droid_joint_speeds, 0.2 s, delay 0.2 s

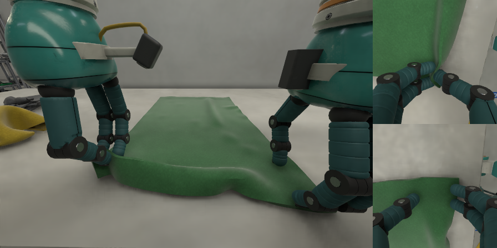R joints 76 53 -47 143 80 -109 -79, 311 -133 821, 0 -1 -100, -100 4 0, 42, tips 0 -30 145, 12 29 146, -12 29 146. L joints 111 61 -82 139 -91 80 -79, 329 105 835, 0 -1 -100, -100 1 0, 0, tips 0 6 142, 12 -7 144, -12 -6 144. Torso joints 387. Base. Head 0 25. Camera 188 0 944, 91 0 -42, 0 -100 0

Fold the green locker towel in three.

[-0.02, 0.00, -0.02, -0.01, -0.03, 0.01, -0.02, 0.69, 0.000, 0.015, 0.001, 0.000, -0.010, -0.002, 0.000, -0.010, -0.002, 0.00, 0.00, 0.00, 0.00, 0.00, 0.00, 0.00, 1.00, 0.000, 0.000, 0.000, 0.000, 0.000, 0.000, 0.000, 0.000, 0.000, 0.000, 0.000, 0.000, 0.00, 0.00, 0.00]
